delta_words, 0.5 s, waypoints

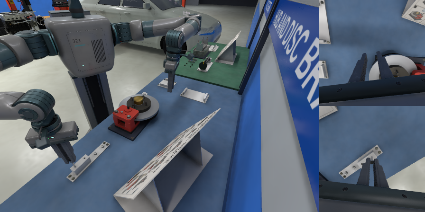R -328 509 312, 0 100 0, -96 0 -29, 10. L 72 429 706, 0 100 0, -30 0 -96, 29. Base. Camera 607, 1 62 79, 100 -2 0

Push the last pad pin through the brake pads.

R right 13 up 99 away 19 ccw 6 close 10 L right 0 close 1 B500500500
